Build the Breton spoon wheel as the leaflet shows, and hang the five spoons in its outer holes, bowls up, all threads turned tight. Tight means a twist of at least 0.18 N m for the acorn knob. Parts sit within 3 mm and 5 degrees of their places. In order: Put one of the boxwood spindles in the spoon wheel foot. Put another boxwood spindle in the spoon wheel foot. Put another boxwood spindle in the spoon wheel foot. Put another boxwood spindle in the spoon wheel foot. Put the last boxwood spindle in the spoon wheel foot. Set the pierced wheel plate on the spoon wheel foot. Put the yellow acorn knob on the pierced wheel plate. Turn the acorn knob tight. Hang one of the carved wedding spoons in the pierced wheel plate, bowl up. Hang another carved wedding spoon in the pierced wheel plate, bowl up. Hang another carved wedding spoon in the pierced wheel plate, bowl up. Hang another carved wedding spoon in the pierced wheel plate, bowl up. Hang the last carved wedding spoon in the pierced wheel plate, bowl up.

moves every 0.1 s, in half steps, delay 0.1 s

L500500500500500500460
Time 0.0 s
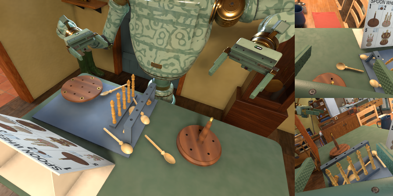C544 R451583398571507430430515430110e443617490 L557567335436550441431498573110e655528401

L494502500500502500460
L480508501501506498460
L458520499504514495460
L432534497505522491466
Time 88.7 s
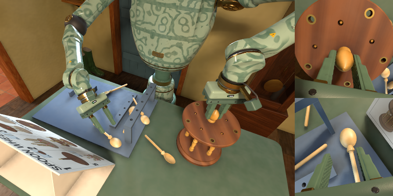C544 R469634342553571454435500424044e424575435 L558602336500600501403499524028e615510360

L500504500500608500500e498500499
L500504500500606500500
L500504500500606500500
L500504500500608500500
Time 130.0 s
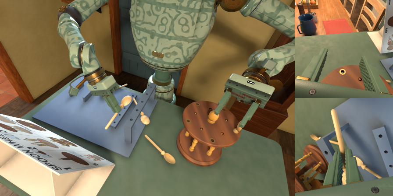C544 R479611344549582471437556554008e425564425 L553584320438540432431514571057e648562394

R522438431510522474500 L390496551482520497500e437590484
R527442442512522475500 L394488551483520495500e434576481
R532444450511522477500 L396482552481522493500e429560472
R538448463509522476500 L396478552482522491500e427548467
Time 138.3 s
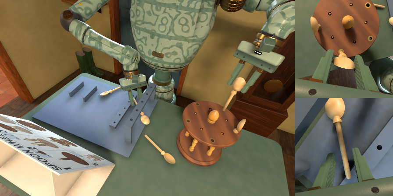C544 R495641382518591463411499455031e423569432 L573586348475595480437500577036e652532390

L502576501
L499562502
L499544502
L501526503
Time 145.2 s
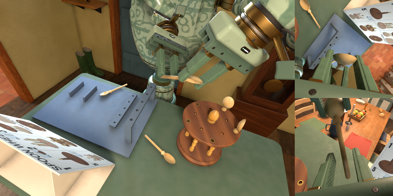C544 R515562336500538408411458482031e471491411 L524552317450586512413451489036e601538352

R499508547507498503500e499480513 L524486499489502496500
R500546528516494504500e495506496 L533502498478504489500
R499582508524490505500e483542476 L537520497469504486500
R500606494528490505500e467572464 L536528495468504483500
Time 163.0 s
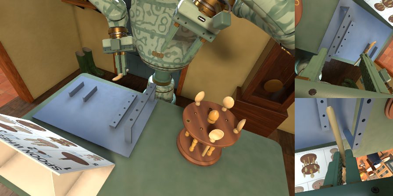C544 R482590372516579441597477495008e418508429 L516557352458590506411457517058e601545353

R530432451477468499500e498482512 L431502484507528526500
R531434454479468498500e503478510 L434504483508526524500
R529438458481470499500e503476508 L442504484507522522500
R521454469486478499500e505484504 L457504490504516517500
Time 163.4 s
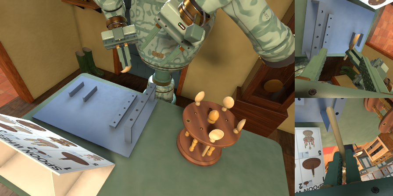C544 R489577362531569435595478522008e418503431 L502557349445581522425441531058e589553353

R514470482490486498500 L472502494502510511500
R507486494 L488502498
R503494499
hold
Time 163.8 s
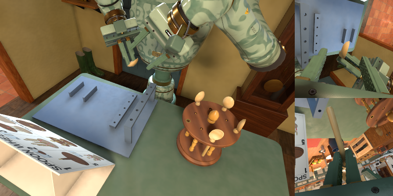C544 R491571358537565434593479531008e418502432 L497557347441576527432436534058e586555354

hold
L494506504499502502476
L486514508501504503500
L478528513502506505500
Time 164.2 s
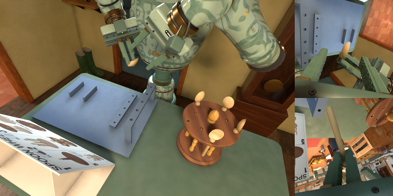C544 R491571358537565434593479531008e418502432 L496558348441576527432435535034e585557354

L470536516501508509500
L475532516499506508500
L483522511500504504500
L492510505
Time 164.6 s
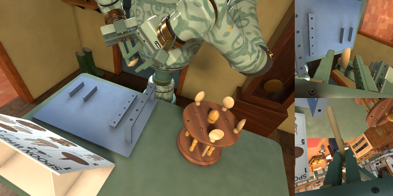C544 R491571358537565434593479531008e418502432 L491565350439573530437432537034e582563357

hold
hold
hold
L502498501499500502466
hold
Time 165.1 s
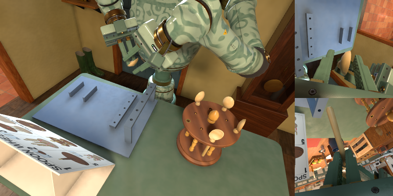C544 R491571358537565434593479531008e418502432 L490566351439573531438431537034e581564357

hold
hold
L499498502
R500498500498500499500
hold
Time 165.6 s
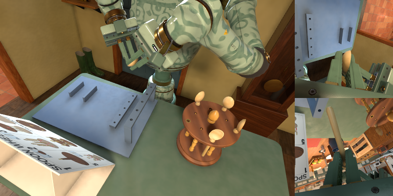C544 R491571358537565434593479531008e418502432 L490566351438573531438431538008e582564357

hold
R502500501500500500523
hold
hold
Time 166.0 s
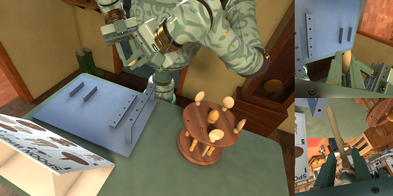C544 R491571358537565434593479531031e419502431 L490566351438572531438431538008e582564357

R500498500
R499498502
R495492507
R492486514 L503498499
R489478522 L513490494497498497500
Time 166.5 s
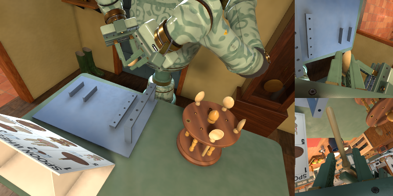C544 R490570359537565434593479531031e418501433 L491566351438572531438431537008e582564357

R485472528 L526482489493496495500
R477466532 L538490485487488490500
R470464533 L543502483482480486500
R460464532e478476562 L545508483476476484500
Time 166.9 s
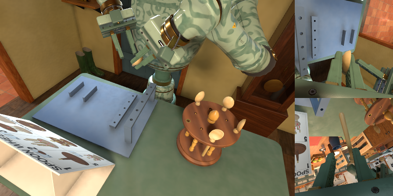C544 R486564364537565434593479531031e415495442 L496564348440577522432437538008e588560356

R453466527e473490564 L546508481476476484500
R468478516 L546508481477478482500
L547506480477478482500
L547508480477476482500
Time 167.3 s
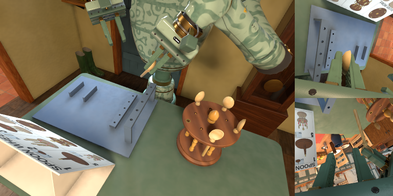C544 R479558369537565434593479531031e411494451 L507566344449586495418454534008e596556355

L549508478475476482500
L548506482475476482500e524480499
L547504484477476482500e520482499
L550504483477476482500
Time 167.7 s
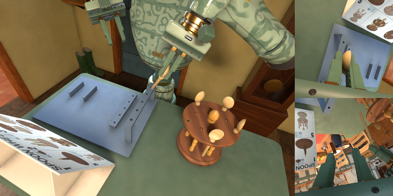C544 R479559369537565434593479531031e411494451 L516567340461589474409468526008e601552355

L550504481475476482500
L550504481475476482500
L549504485477476482500
L549504485477476482500
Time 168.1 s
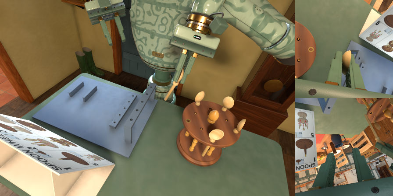C544 R479559369537565434593479531031e411494451 L526569336479586453402483514008e605547355

L550504483477476482500
L549502485476476484500
L546506486478478485500
L531518493485486488500
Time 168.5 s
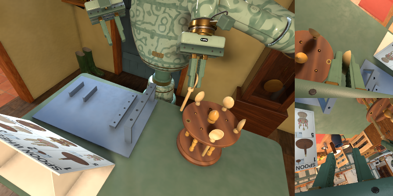C544 R479559369537565434593479531031e411494451 L536569332498578437400496498008e607542354

L514530497494492493500
L504522500
hold
hold
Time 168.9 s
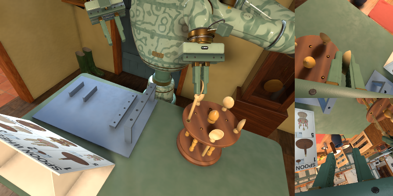C544 R479559369537565434593479531031e411494451 L539574331504575434400500493008e607544355

L499500502
hold
L500502500
L500506500
L501510503
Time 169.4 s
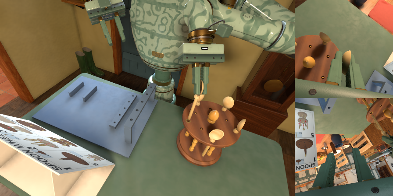C544 R479559369537565434593479531031e411494451 L539574331504575434400500493008e607544355

L501512503
L501518503
L499528502e500528506
L500546500
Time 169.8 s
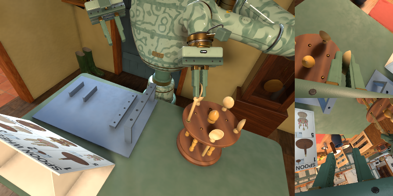C544 R479559369537565434593479531031e411494451 L539578332504575434400500493008e607548356

L500562500
L501574503
L501576503500502500500
L501568503
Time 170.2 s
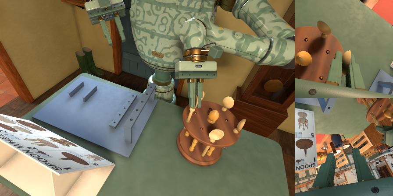C544 R479559369537565434593479531031e411494451 L539591332505575434400500493008e608557359

L501550503
L499530502
L499516502
hold
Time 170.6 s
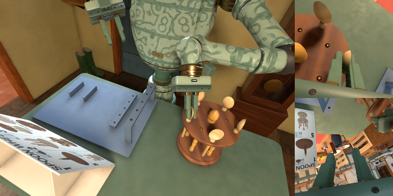C544 R479559369537565434593479531031e411494451 L539601332504575434400500493008e609561360

hold
L501502503500500500526
hold
L500500500
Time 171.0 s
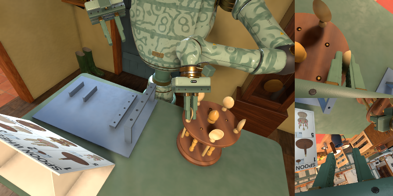C544 R479559369537565434593479531031e411494451 L539602332504575434400500493034e609561361

hold
L499496502
L500486511
L498472521
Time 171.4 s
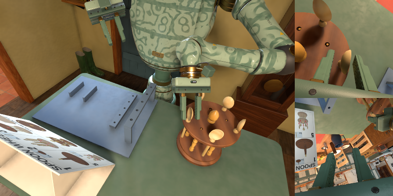C544 R479559369537565434593479531031e411494451 L539600332504575434400500493034e609561360

L496450526
L493432523
L487426489500502500500
L484432449500506500500
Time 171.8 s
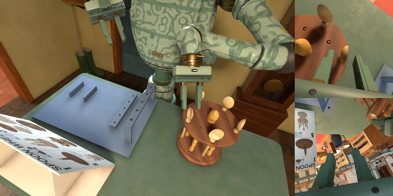C544 R479559369537565434593479531031e411494451 L538590336503575434400499494034e606555357

L480444419498508499500
L474452408498508499500
L460458409496510500500
L450466418495514502500
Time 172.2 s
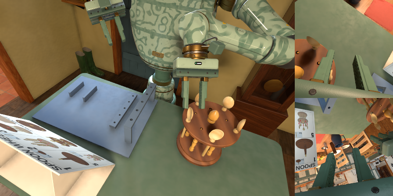C544 R479559369537565434593479531031e411494451 L531578318500574433400500500034e602552355

L456476436495512502500e468506494
L469486458497508503500
L485494479497506501500
L494496493
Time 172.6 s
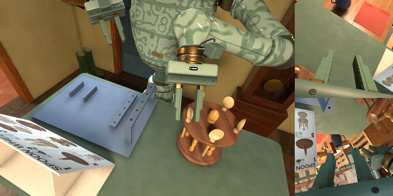C544 R479559369537565434593479531031e411494451 L525575308495573432400499506034e597553354

hold
hold
hold
hold
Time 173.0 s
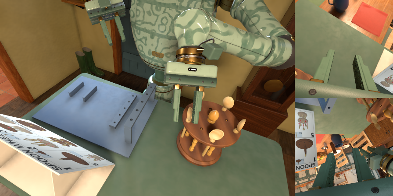C544 R479559369537565434593479531031e411494451 L524575308494573432400499507034e597553354

hold
hold
hold
hold
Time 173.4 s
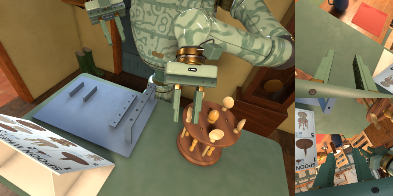C544 R479559369537565434593479531031e411494451 L524575308494573432400499507034e597553354

hold
hold
hold
hold
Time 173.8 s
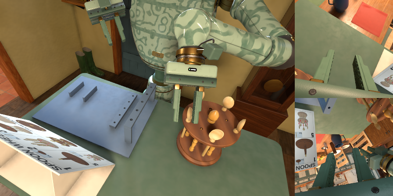C544 R479559369537565434593479531031e411494451 L524575308494573432400499507034e597553354

done
